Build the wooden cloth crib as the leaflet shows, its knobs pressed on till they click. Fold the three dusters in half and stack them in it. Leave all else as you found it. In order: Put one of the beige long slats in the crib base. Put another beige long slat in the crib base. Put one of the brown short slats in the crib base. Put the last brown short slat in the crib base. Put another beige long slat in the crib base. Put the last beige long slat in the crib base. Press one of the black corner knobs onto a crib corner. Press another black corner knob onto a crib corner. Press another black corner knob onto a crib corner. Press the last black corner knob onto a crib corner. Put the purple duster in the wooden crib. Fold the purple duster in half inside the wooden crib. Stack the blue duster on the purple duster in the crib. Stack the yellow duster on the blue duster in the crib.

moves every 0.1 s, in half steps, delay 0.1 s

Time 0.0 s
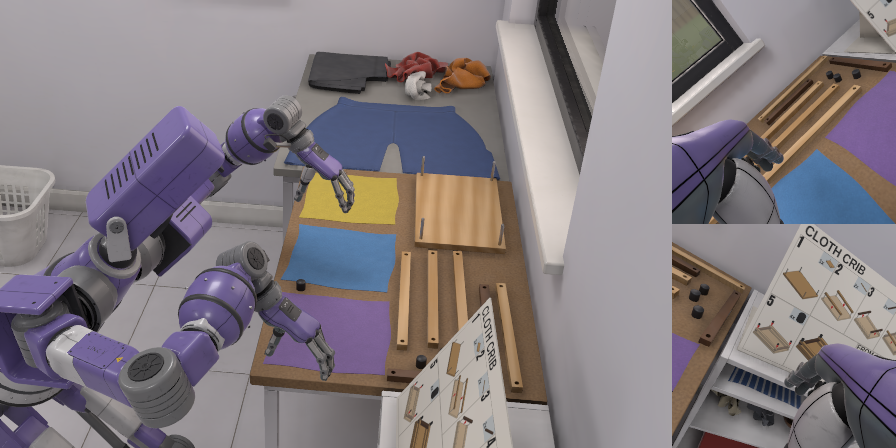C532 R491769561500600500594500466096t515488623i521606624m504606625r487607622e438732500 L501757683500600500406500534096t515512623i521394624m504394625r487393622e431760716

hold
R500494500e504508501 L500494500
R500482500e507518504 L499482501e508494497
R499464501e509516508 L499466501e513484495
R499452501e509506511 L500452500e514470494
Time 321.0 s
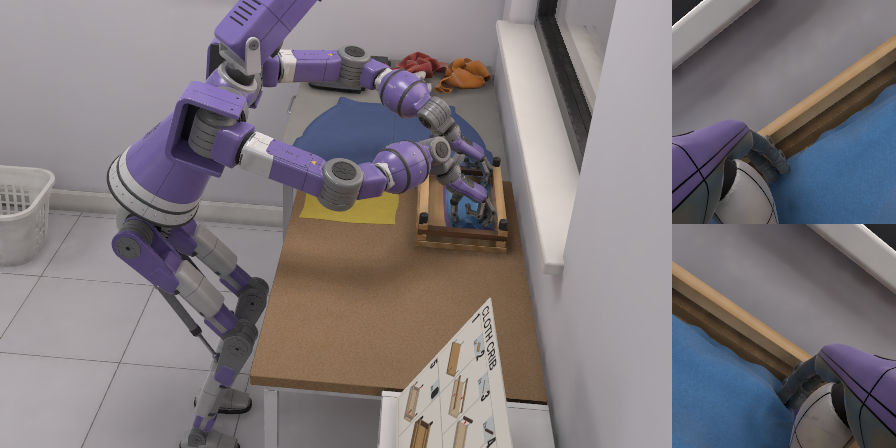C532 R596792725504600500599496485048t516518624i524579625m506583625r490540563e510744681 L602792774504600500401504509067t515495624i524413625m506413625r490460566e520731826

R499492501t499497500i500501500m500499500r499500500 L499492501499498499500t500493500i499504500m500503500r500500499
R497484500t499492500i500506501m500503501r500500503 L499484501t500487500i499507500m500506500r500500497
R496474502499498499500t499490500i500508500m500504501r500500505 L496474502499500499500t501484499i499508500m500508499
R494466503499496499500 L493464499t500501500i500499500m500500501r500500499
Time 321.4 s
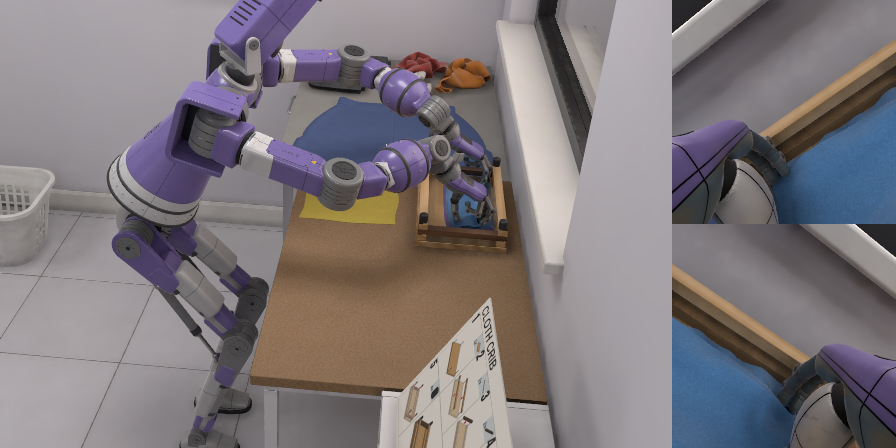C532 R596791725504600500599496485047t515517624i524578625m506581625r490540563e510743680 L602791775505600500400505508058t515490624i523417625m506415625r490460565e520730827

R487458505r500500502 L487456502t500508500i500495500m500496500r500500502
R482452505500498500500 L483452506
R486464503 L486466506m500498500r500500502
L493484502
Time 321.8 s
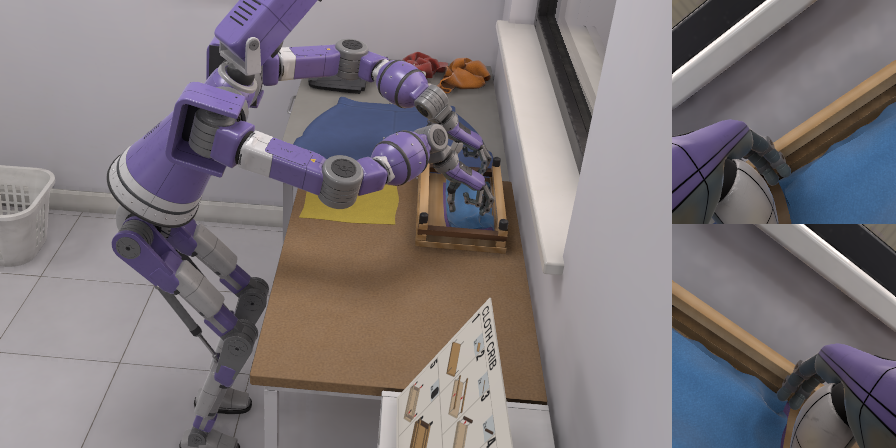C532 R593783725505600499599495487059t515510624i524584625m506584625r490540566e510740678 L600782775505600500401505509060t515490624i523415625m506415625r490460565e519727830

R500500500
hold
R496494502t500506500i500494500m500494500 L496496502t500493500i500506500m500505500
R490486502t500512500i500488500m500489500 L489486503t500487500i500512500m500511500
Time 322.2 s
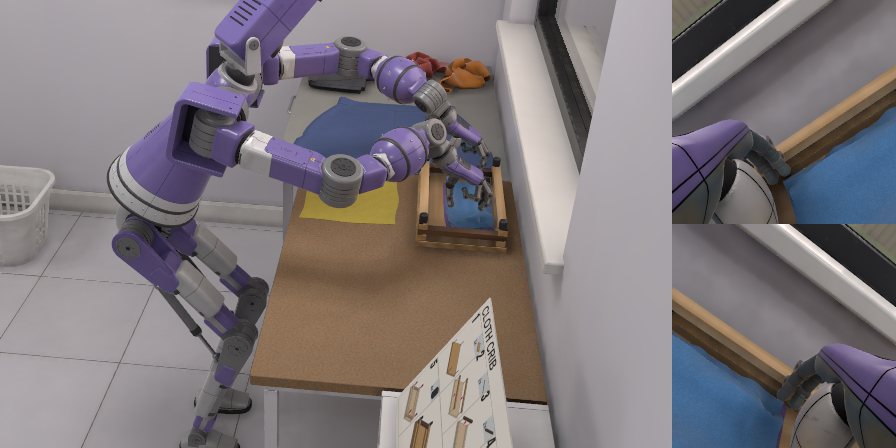C532 R593780726505600499599495487059t515510624i524584625m506584625r490540566e510740677 L599780775505600500401505509062t515492624i523415625m506415625r490460566e518726831

R482474505501498501500t500512500i500488500m500488500 L482472505t500487500i500512500m500512500
R472464506t501504500i500499500m500499500r500500499 L472462506500500503500t500499500i501500500m500501500
R456462511500498503500t500499500i500499500m500499500r500500499 L456462511t500496500i500502500m500502500r500500499
R440470517500498503500t500499500m500499500r500499500 L437470517500502503500t500501500i500502500m500503500r499500500
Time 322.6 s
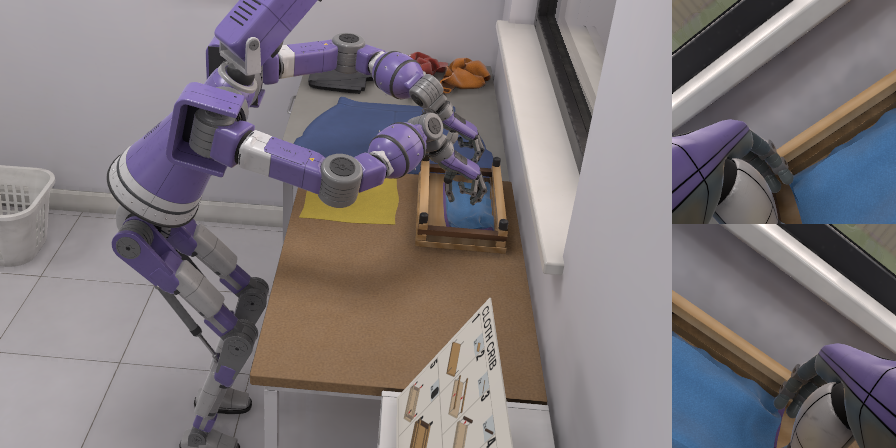C532 R589776726504600500599496488038t515521625i524573625m506573625r490540566e510738675 L595776776505600499400505509040t515480624i523425625m506425625r490460566e517724834

R425482520t500505499i500495500m500495499r500500499 L423484523t500496500i500505500r500500501
R416494522500498503500t500502500i500499500m500498500r500500501e488502472 L416492524t500499500i500501500m500501500r500500501e460490556
R413500522t500503500i500499500m500499500 L413498524t500493499i500502500m500502499r500500499e459490552
R411500523t500507499i500497499m500497499r500500499 L410502524500500503500t500499500i500502500m500502500r500500499
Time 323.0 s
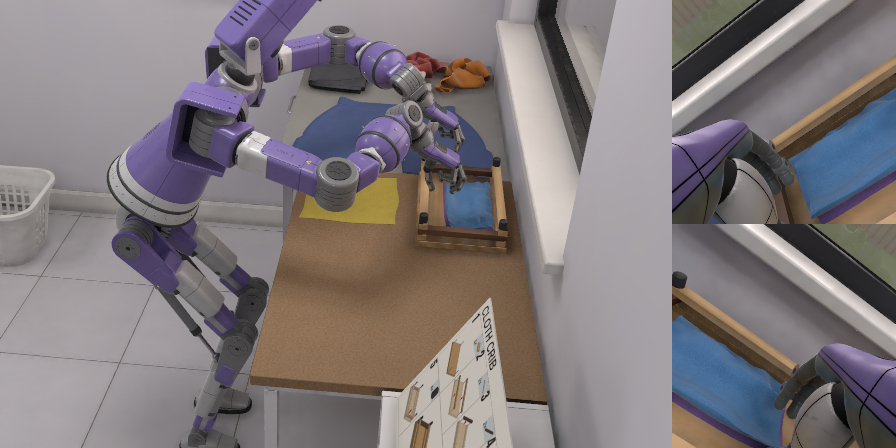C532 R575771730503600500599497489035t515522624i524572625m506571625r490540565e508738670 L581771780504600499401504510037t515479624i524427625m506428625r490460566e510722845

R413502524500498503500t500501500i500499500m500499500r500501500 L410502524t500497500i500502500
R414504523t500506499i500496500m500497499r500500499 L410504524t500493499i500504499m500504499r500500498
R423514520t500497501i500501501m500501501r500500501 L420512523t500501500i500501500m500500501r500500501
R438530518 L435530518500498503500t500502500m500499500r500500501
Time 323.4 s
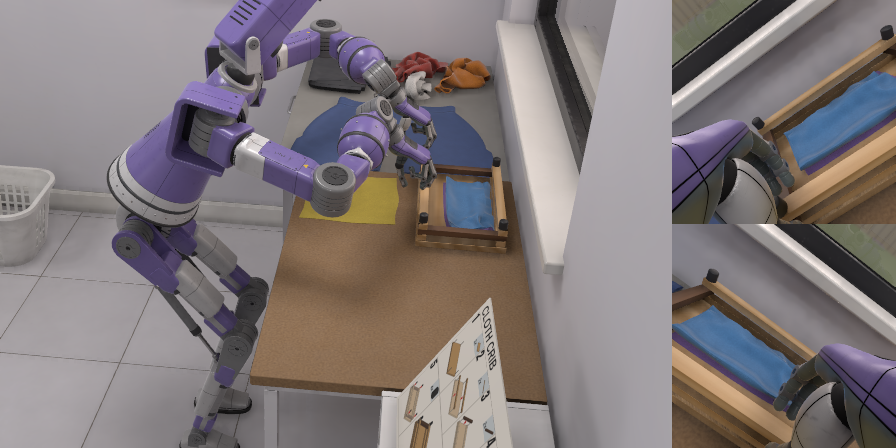C532 R557772735503600500599497490030t515525624i524570625m506570625r490541565e506740667 L562771785503600499401504510031t515475624i524430625m506430625r490460565e500722855

R458554515 L454552514i500498501
R473574510e490534499 L472574509e487520510
R486580506 L486580506
R494574503 L494574503
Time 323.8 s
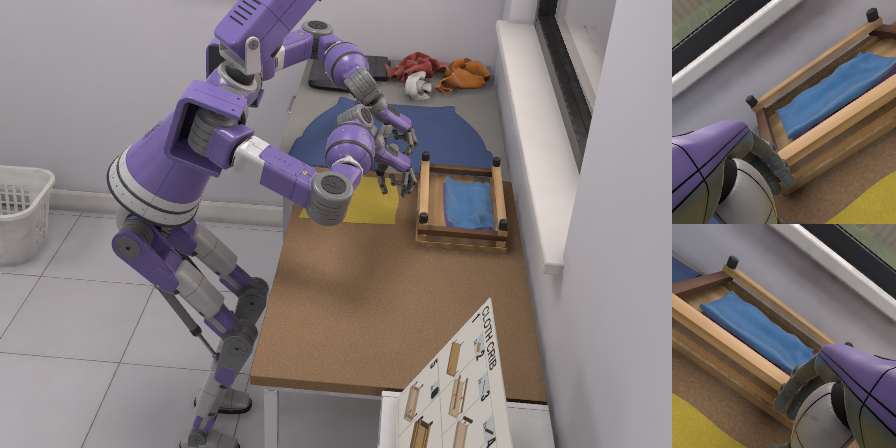C532 R547781738502600500599498490033t515523625i524571626m506571625r490540566e504746667 L552781788503600499400503509033t515477624i524429626m506429625r490460566e495725860

R497556503 L499558501
R499544501500498500500 L499546501
R500526500 L500528500
R500512497 L500512500
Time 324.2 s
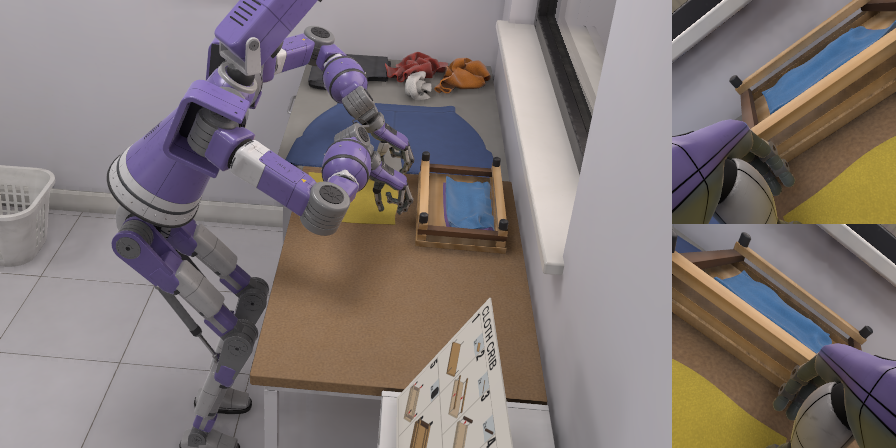C532 R546793738502600500600498491033t515523625i524571626m506571625r490540566e502752667 L551794789502600499400502509033t515477624i524429626m506429625r490460566e495730859

R500502500 L500502500
hold
hold
R500502500 L500502500
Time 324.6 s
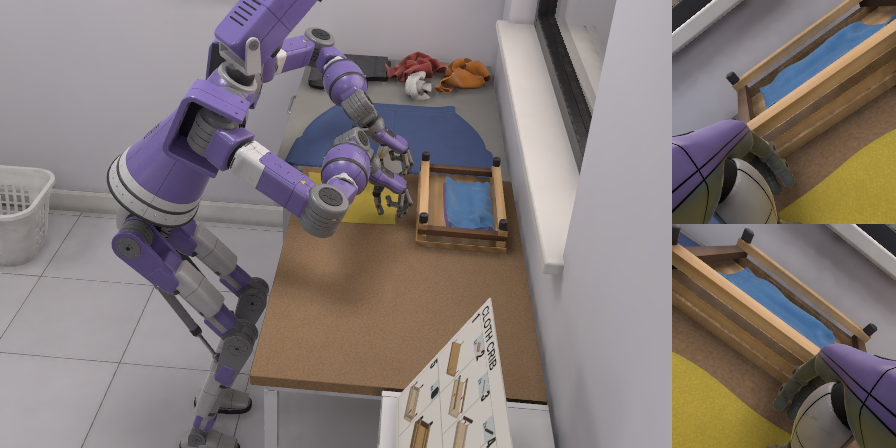C532 R546795738502600500600498491033t515523625i524571626m506571625r490540566e502753667 L551795789502600499400502509033t515477624i524429626m506429625r490460566e495731859

R500506500 L499506499
R499510499 L497510500
R497512500 L497510500
R497512500 L497512500503502500500
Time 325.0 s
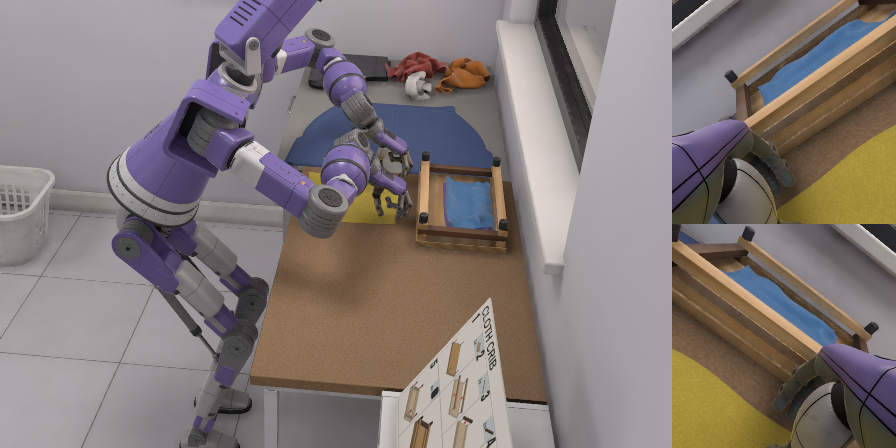C532 R546796738502600500600498491033t515523625i524571626m506571625r490540566e501754667 L551796789502600499400502509033t515477624i524429626m506429625r490460566e495731859

R499512501 L497512500
R500512500 L497510500500500500500
R500508500 L499508499
R499508499
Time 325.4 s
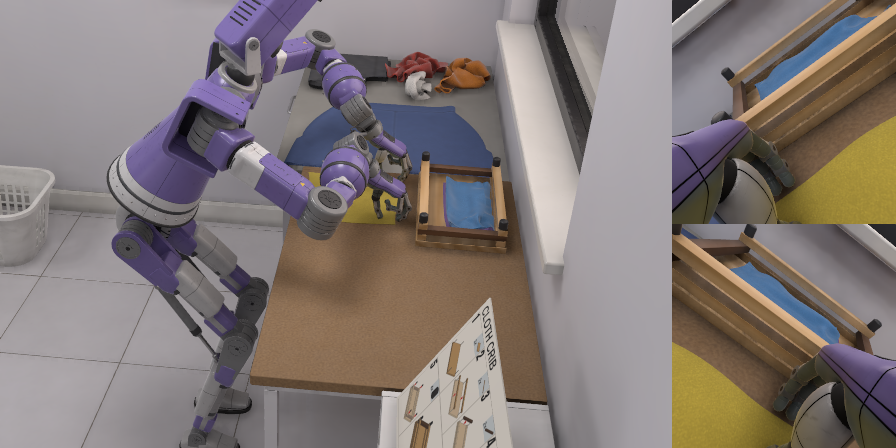C532 R546798738502600500600498491033t515523625i524571626m506571625r490540566e501755667 L550798789502600500400502509033t515477624i524429626m506429625r490460566e495732859

hold
Lt501501501
Rt501499500
Rt500503500i500496500m500497500 Lt501498501i500504500m500502501
Rt500505500i500494500m500495500 Lt501495500i500506499m500505500
R500506500i500494500m500495500 Li500506500
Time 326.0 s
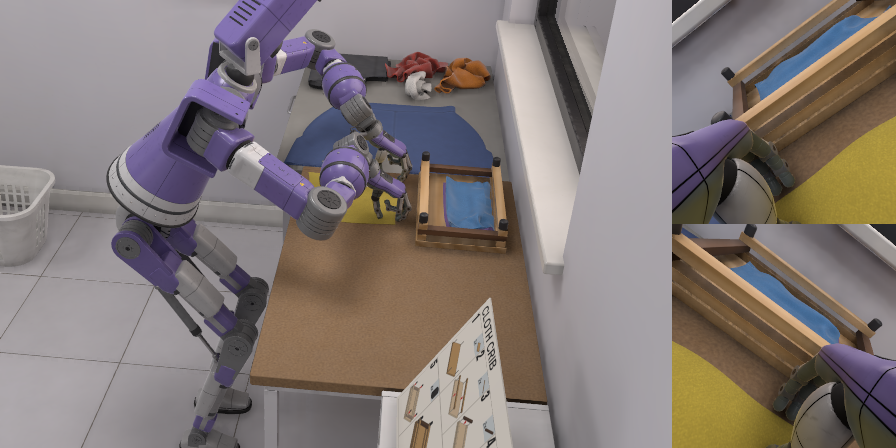C532 R546798738502600500600498491032t515524624i524570626m506570625r490540566e501755667 L550798788502600500400502509032t514477624i524429626m506429625r490460566e495732859

Rt500505500i500494500m500495500 L500506500t501494500i500506500m500506500
Rt500506500i500494500m500495500 Lt501494500m500505500
Rt501502500i500494500m500495500 Lt501494500i500506500m500505500
Ri500493500m500495500 Lt501499500i500506500m500506500
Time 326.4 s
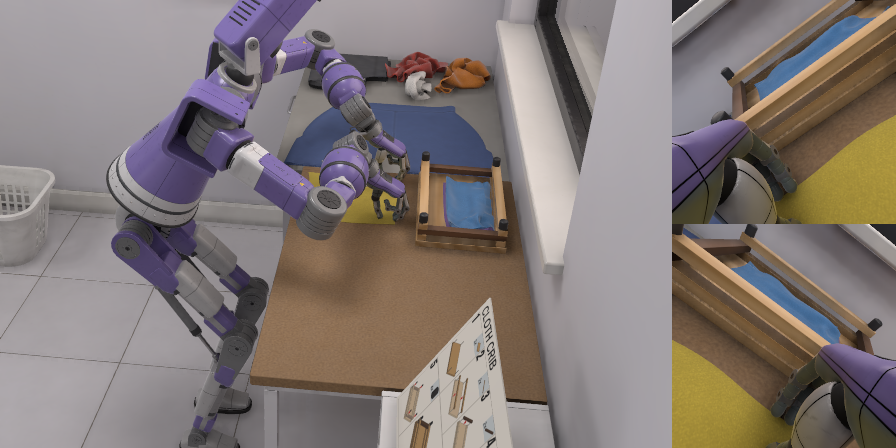C532 R545798738502600500600498491023t514525625i524563626m506564626r490540566e501755667 L550798788502600500400502509023t514475625i524437626m506436626r490460566e495732859

Ri500493499m500495499 Lt501499499i500506500m500505500
Ri500493499m500494499 Li500506500m500505500
Ri500494500m500495500 Li500506500m500506500
Ri500495500m500496500 Li500507500m500505500
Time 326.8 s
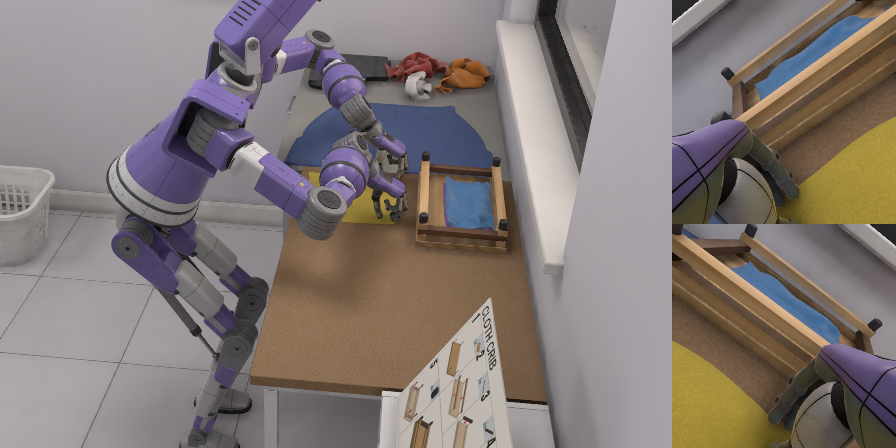C532 R545798738502600500600498491016t515525625i524555625m506558625r490540566e501755667 L550798788502600500400502509017t514475625i524443626m506442626r490460566e495732859

Ri500495499m500496500 Li500508499m500506500
Ri500495498m500495500 Li500508498m500506500
Lm500506500
Ri500498500m500495500 Lt501496500m500502499
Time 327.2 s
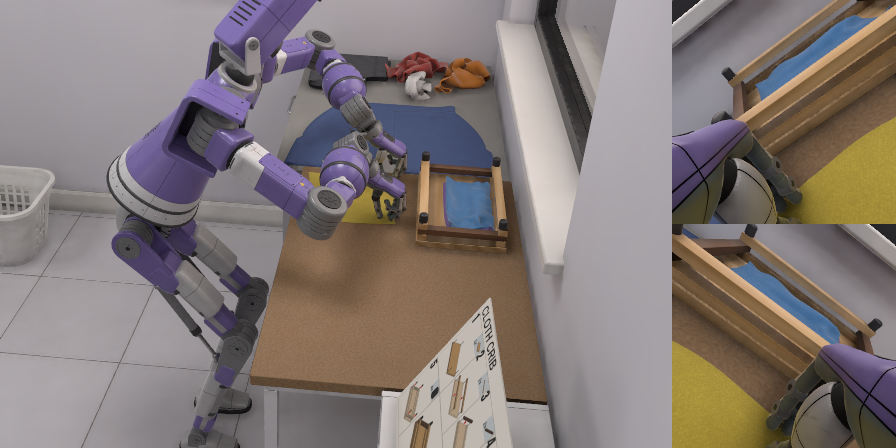C532 R545798738502600500600498491011t514525625i524548625m506552625r490540566e501755667 L550798788503600500400503509010t514474624i524451625m506448626r490460566e495732859

Rt501507499i500502501m500500499 Lt501491499i499502499m500504498r500500499
Rt501512498i499500500m500498499r500500499 Lt501488498i498504499m499505497r500500497
Rt501515497i498498499m500497498r500500497
Lt501490498m500503499r500500497
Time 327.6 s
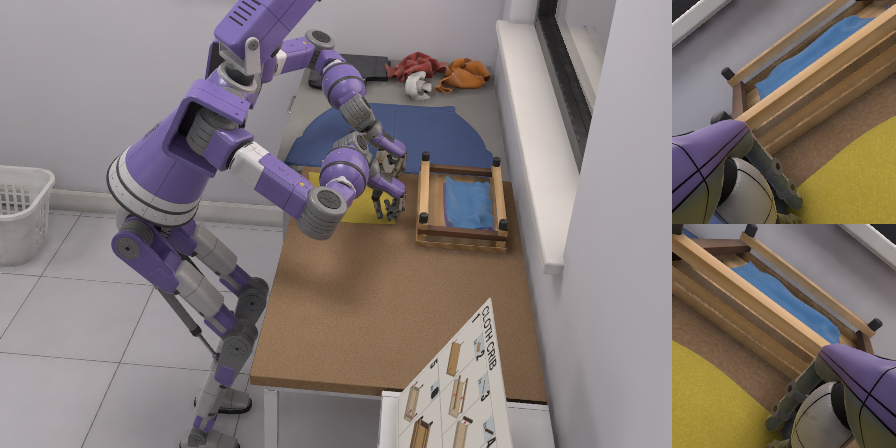C532 R545798738502600500600498491008t515526625i524548625m506549624r490540566e501755667 L550798788502600500400502509001t514470624i523455624m506452625r490460565e495732859

Rt500503500i501501501m500500501r500500501 Lm500502499r500500497
Rt500503500i501502501m500502501
Rt501506499i500499500m500499500r500500501 Lm500502500r500500497
Rt501509498i499497499m500497499r500500497 Lr500499497
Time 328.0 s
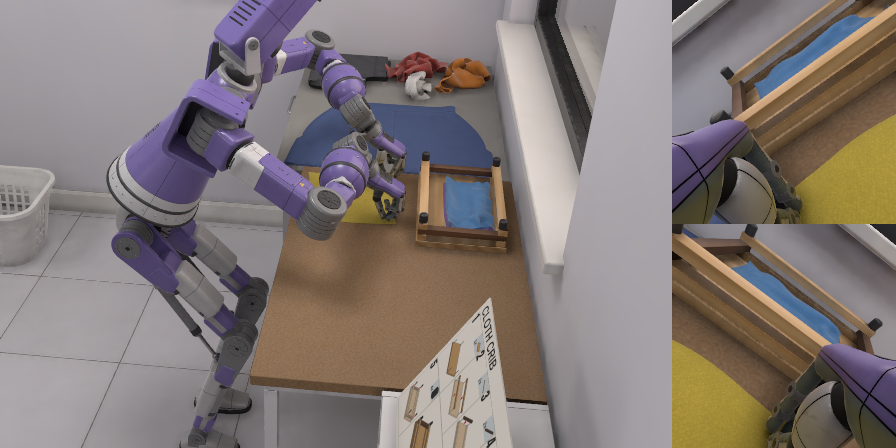C532 R545798738502600500600498491000t515534624i523548625m506547624r490540565e501755667 L550798788502600500400502509000t515466624i522457623m506455623r490460561e495732859

Lt501493499
Rt501509498i499498499r500500497 Lt501493498r500499497
R503504500500502500500i499498499m499498499r500500497
R504502498 L503500500t501492498m500502499r500499498
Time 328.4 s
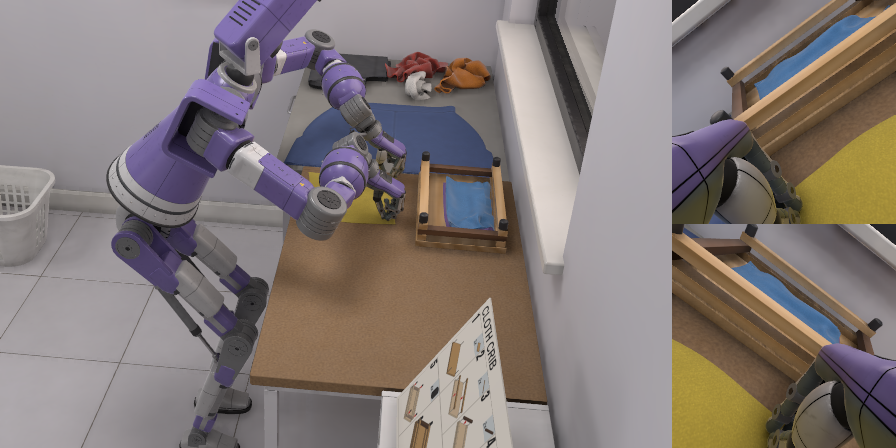C532 R545798738502600500600498491000t515535624i523546624m506546624r490540562e501755667 L550798788502600500400502509000t515466624i522457623m506456624r490459558e495732859

Rr500500497
R501502499m500498499r500501497 Lt501493498r500498499
Re501492499 Lm499502499
Ri500497499r500501498
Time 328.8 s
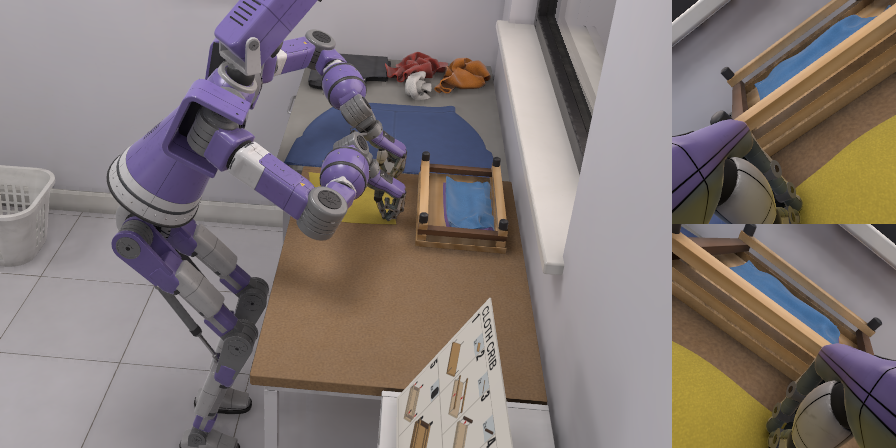C532 R546798738502600500600498490000t515537624i523546624m506545624r490541559e501755667 L550798788502600500400502509000t515465624i523456623m507456624r490458556e495732859

Rr500501498
R500500500 L500500500
Rt501508498m500497499r500501499
Ri499497499r500501499
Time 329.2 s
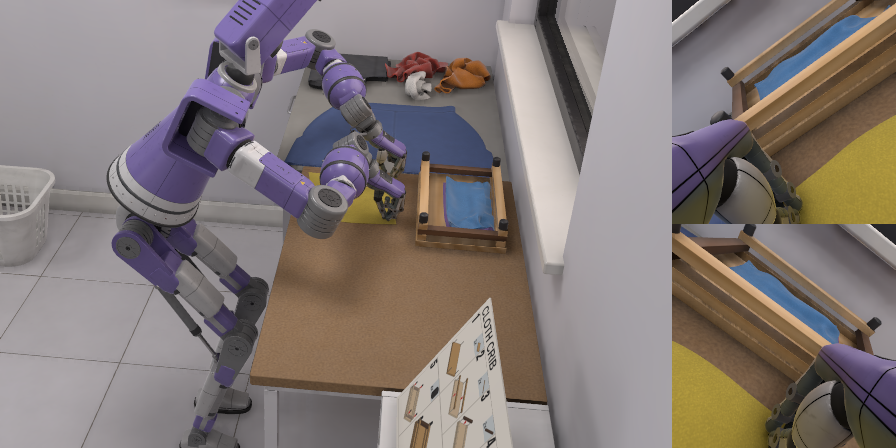C532 R545798738502600500600498490000t515537624i524546624m506546624r490542556e501754667 L550798788502600500400502509000t515465624i523456623m506456624r490456556e495732859

R500498500t500504498i500501500m500501500r500500501 L500498500t501497499i501497501m500497500r500501501
R500498500500500503500t500494500i502512502m501514501r500499505 L500496500500500503500t500505500i504483504m501485502r500502505
R500496500t500485500i501524501m501523501 L500496500t500513501i502476503m501478502r500503509
R500496500500500503500t500484501i501526502m500524501r500497507 L500496500500500503500t500515501i501474501m500477501r500501507
R500496500m499517500r500499506 L500496500500500503500i500482499m500483500r500501506
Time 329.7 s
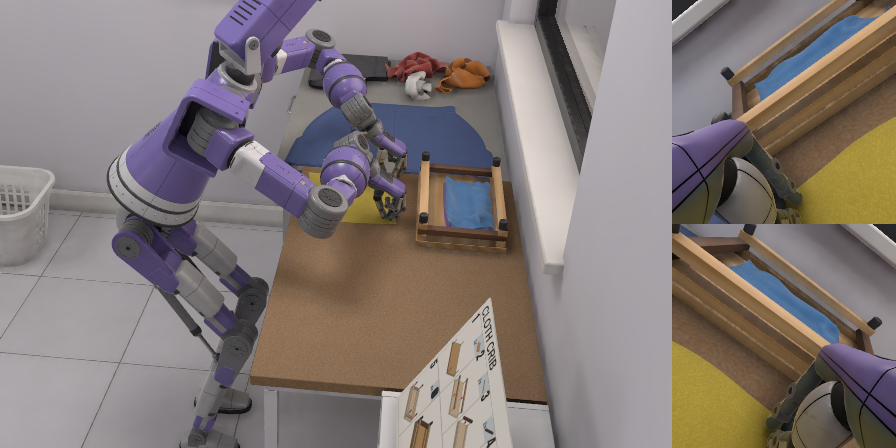C532 R545798738501600500600499490008t515533624i525554627m507557625r490542560e501754667 L550798788501600500400501509009t515468624i525445627m506444625r490459560e495732859

R500498500500500503500i499510499m499508500 L500496500500500503500i499490498
R500498500i499503499
R500498500r500500501 L500498500
hold
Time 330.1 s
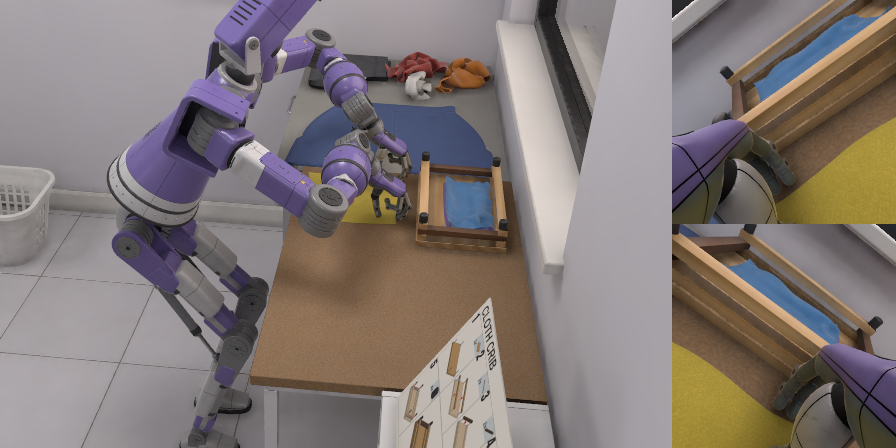C532 R545797738499600500600501490037t515521625i524573626m506573625r490540566e501753667 L550797788499600500400499509037t515479624i524427625m506427625r490460566e495731859

hold
hold
L500502500
R500502500 L500504500
R500504500500498500500 L500506500500500503500
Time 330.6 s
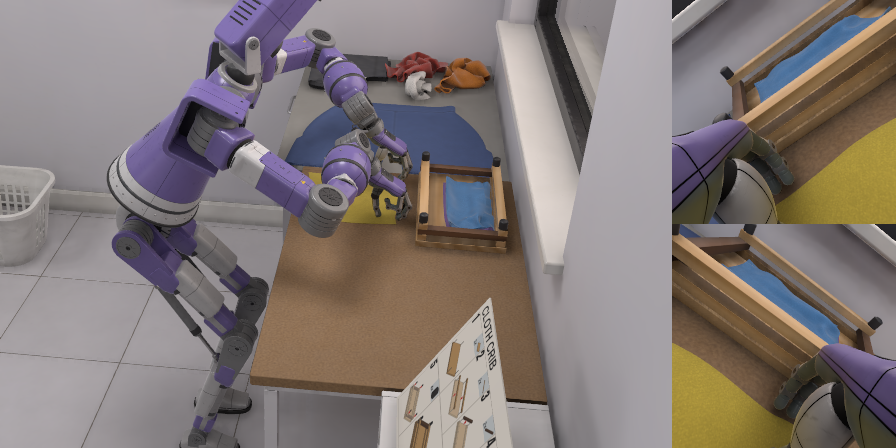C532 R545797738499600500600501490038t515521625i523573625m506573625r490540566e501753667 L550797788499600500400499509038t515480624i524427625m506427625r490460566e495731859

R500506500 L500506500
R500508500 L500506500
R500508500 L499506501
L499506501
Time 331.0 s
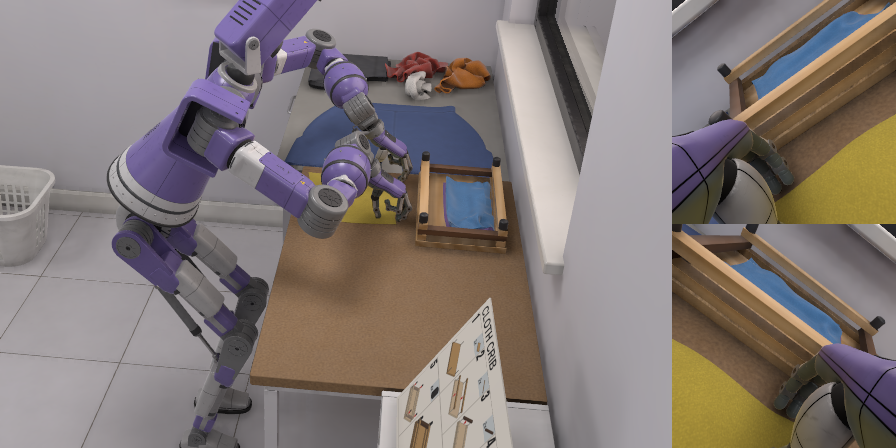C532 R545798738499600500600501491038t515521625i523573625m506573625r490540566e501754667 L550798788498600500400498509038t515480624i524427625m506427625r490460566e496732858

R500504500 L500506500
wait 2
Rt500503500i500497500m500497500 Lt500496500i500502500m500502500
Rt500506500i500495500m500495500 Lt500494500i500504500m500505500
Rm500495500
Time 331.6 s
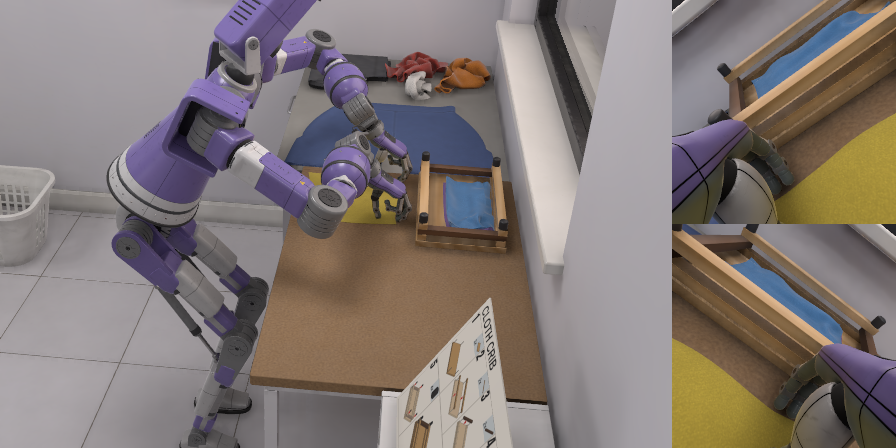C532 R545798738499600500600501491036t515521625i523572625m506572625r490540566e501754667 L550798788499600500400499509038t515480624i524427625m506427625r490460566e496732858

Rt500506500i500495500m500495500 Lt500494500i500504500m500505500
Rt500507500i500495500m500495500 Lt500494499i500504500m500505500
Rt500502499i500495500m500495500 Lt500499499i500504500m500505500
Ri500495500m500495500 Li500504500m500505500
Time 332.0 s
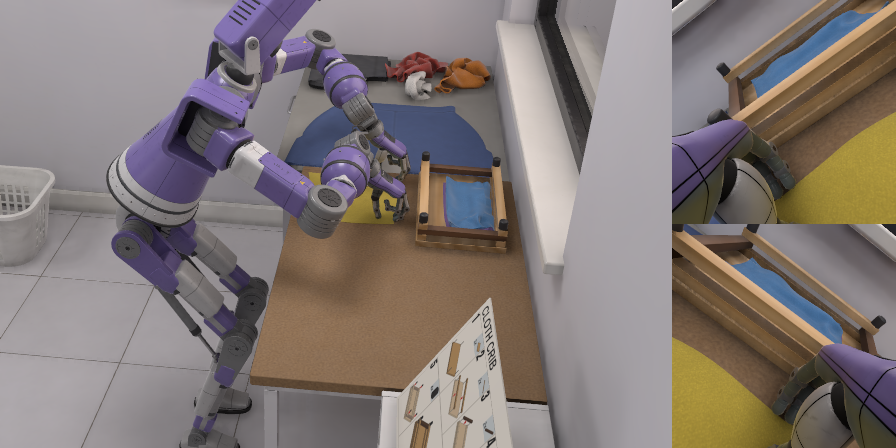C532 R545798738499600500600501491028t514523625i523565626m506565625r490540566e501754667 L549798788498600500400498509030t514478625i524433625m506434625r490460566e496732858

Ri500495500m500495500 Li500504500m500505500
Ri500495500m500495500 Lt501500500i500504500m500505500
Ri500494500m500494500 Li500504500m500505500
Ri500494500m500494500 Li500504500m500505500
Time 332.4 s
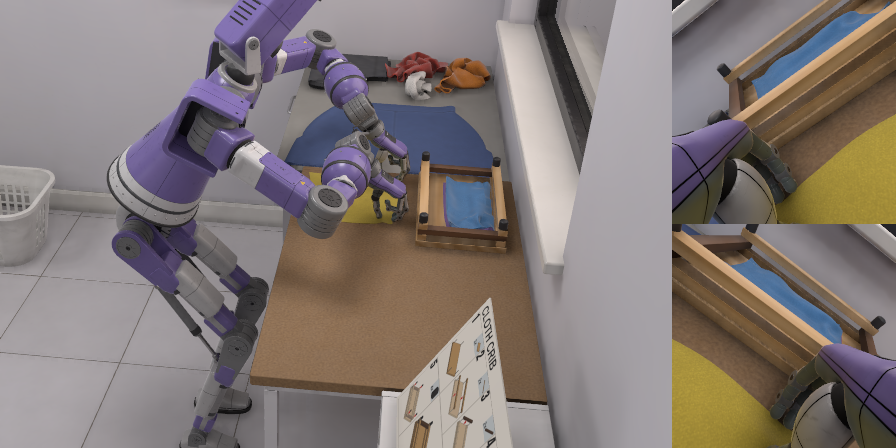C532 R546798738499600500600501491023t515523624i524561626m506560626r490540566e501754667 L550798788499600500400499509026t515478624i524437625m506438625r490460566e496732858

Rt500501500i500493499m500494499 Li500505500m500505500
Ri500491499m500494499 Li500505500m500505500
Ri500492499m500494499 Li500506500m500506500
Ri499493499m500495500 Li499507499m500506499
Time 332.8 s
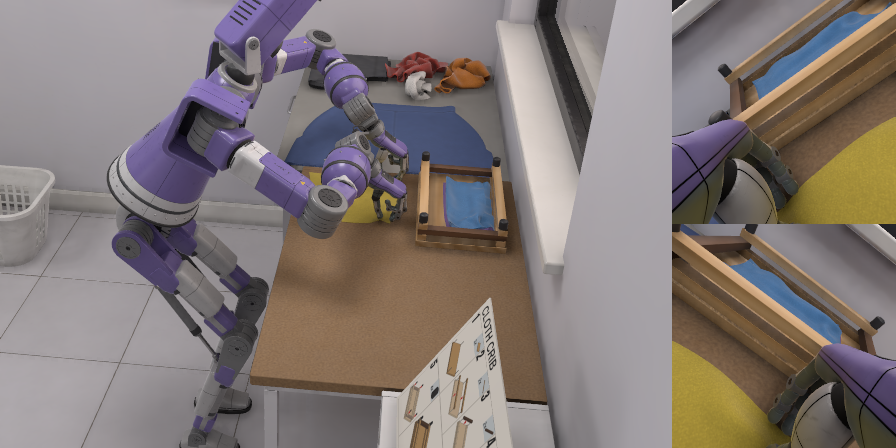C532 R546798738500600500600500491016t515524624i524555626m506553625r490540566e501754667 L550798788499600500400499509023t515479624i524439626m506444626r490460566e496732858

Ri499492498m500495500 Li499508499m500506499
Rt500503500i499496499m500499500 Li499508499m500507499
Rt501508499i499495498m500498498r500500499 Li500506499
Rt501512498i498496498m499496497r500500497 Lt500499500i500506499m499507499
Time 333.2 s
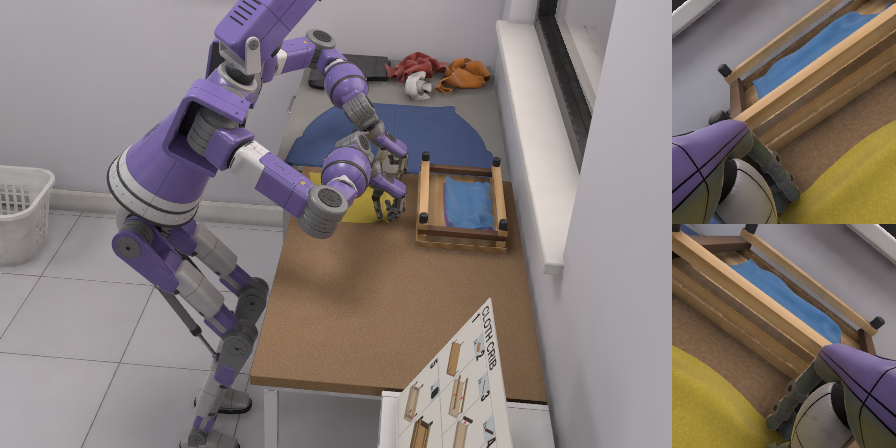C532 R546798738500600500600500491010t515524624i524549625m506550626r490540566e501754667 L550798788499600500400499509017t515479624i524446626m507448626r490460566e496732858

Rt501512498m499495498 Li500505499
Ri499497499r500500497
Rm500498500r500500497 Lt500494500i499501500m500502499
Rt501505499i500497500 Lt500489499i499502499m500504498r500500498
